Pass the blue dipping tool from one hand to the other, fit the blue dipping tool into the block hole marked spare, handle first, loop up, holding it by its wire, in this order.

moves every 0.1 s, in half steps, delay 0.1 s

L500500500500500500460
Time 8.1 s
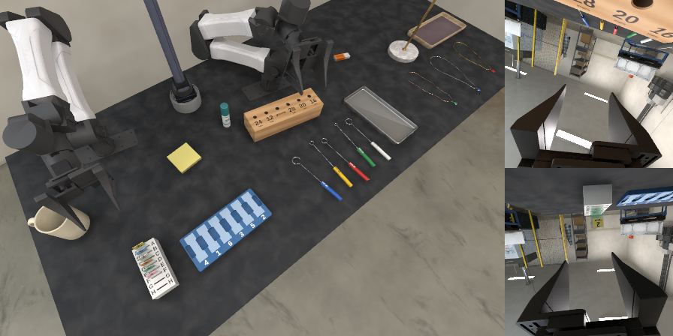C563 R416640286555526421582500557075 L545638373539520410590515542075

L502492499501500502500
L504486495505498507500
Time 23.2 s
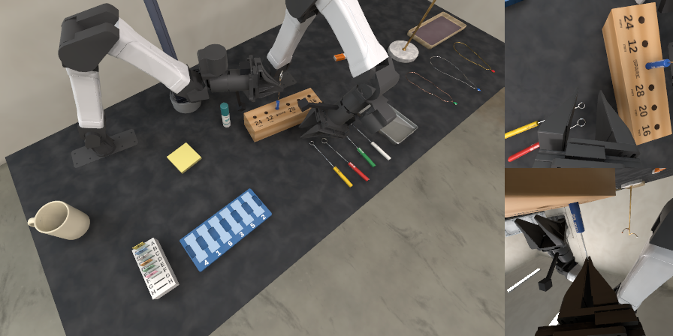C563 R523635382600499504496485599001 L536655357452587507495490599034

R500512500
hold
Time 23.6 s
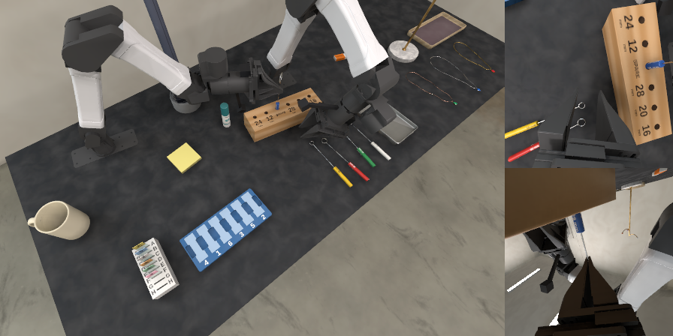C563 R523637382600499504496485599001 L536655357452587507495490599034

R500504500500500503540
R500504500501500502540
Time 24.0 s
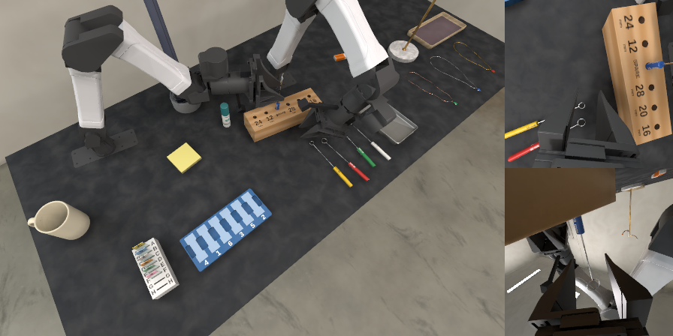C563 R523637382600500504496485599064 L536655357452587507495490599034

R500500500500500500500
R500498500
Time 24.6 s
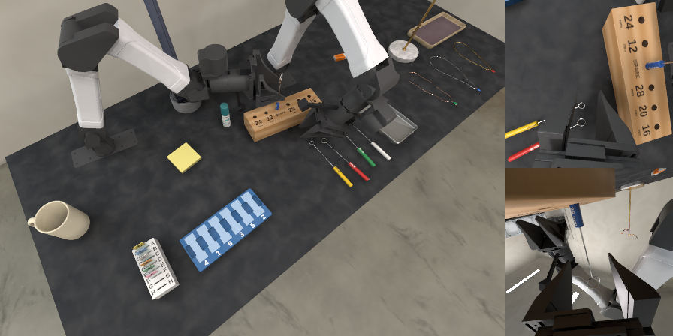C563 R523634382600500505495485599065 L536655357452587507495490599034

R472414498
R450420496
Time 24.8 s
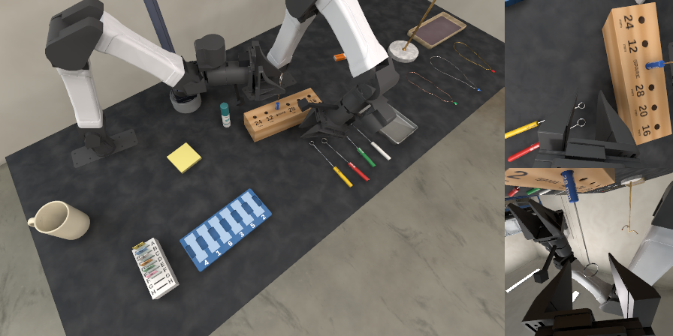C563 R521624382600500505495485599065 L536655357452587507495490599034

R422432494
R404450493
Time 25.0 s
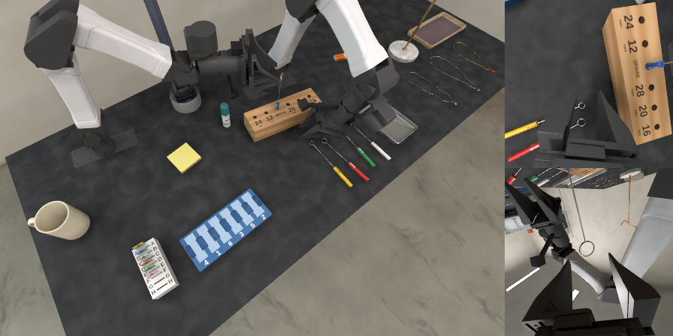C563 R514617382600500505495485599065 L536655357452587507495490599034

R407468493
R424482493
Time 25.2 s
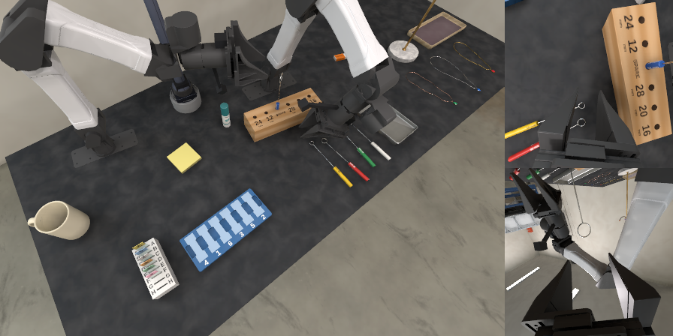C563 R507614381600500505495485599065 L536655357452587507495490599034

R450492496
R474496499
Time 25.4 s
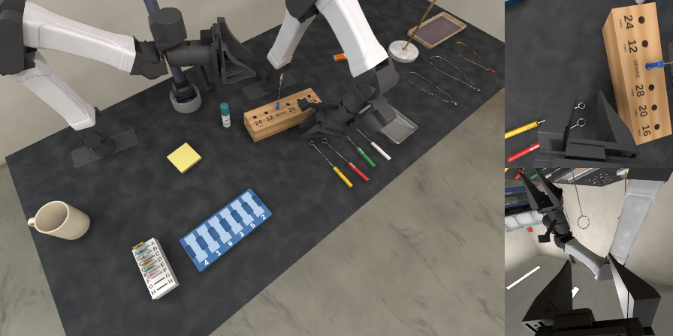C563 R500612380600500505495485599065 L536655357452587507495490599034

hold
hold
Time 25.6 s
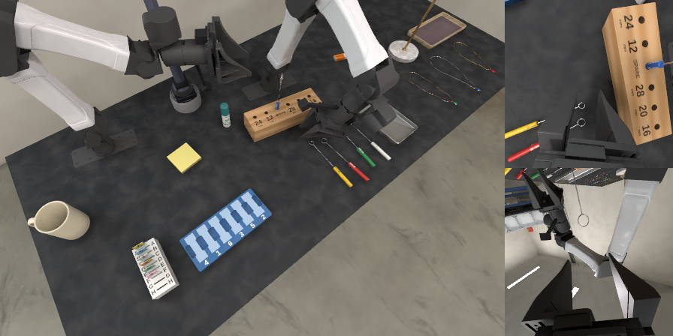C563 R498612380600500505495485599065 L536655357452587507495490599034

hold
R499502498
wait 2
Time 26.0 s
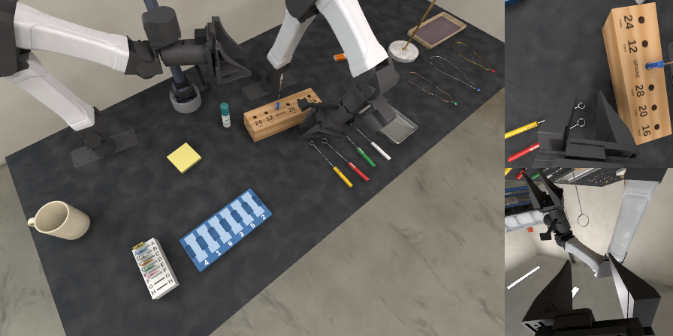C563 R498612380600500505495485599065 L536655357452587507495490599034

hold
hold
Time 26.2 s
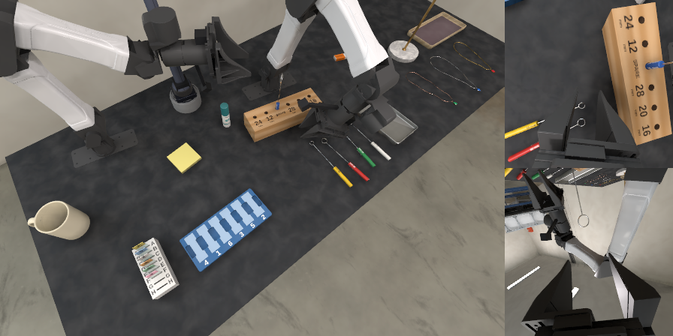C563 R498612380600500505495485599065 L536655357452587507495490599034

hold
hold
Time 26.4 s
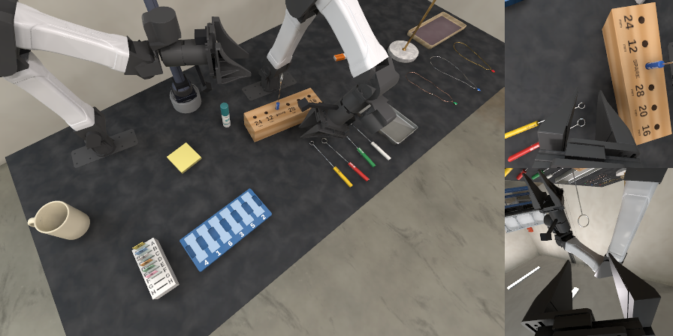C563 R498612380600500505495485599065 L536655357452587507495490599034

hold
hold
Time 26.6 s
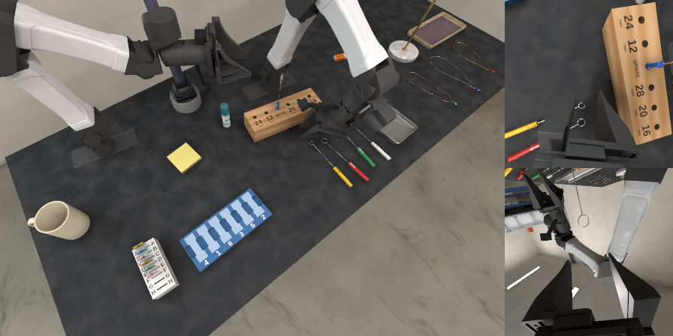C563 R498612380600500505495485599065 L536655357452587507495490599034

hold
hold
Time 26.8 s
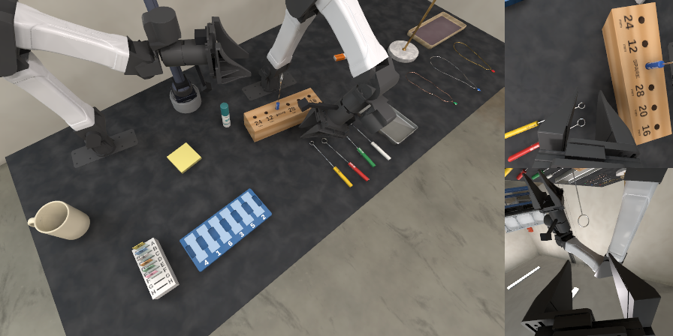C563 R498612380600500505495485599065 L536655357452587507495490599034

done
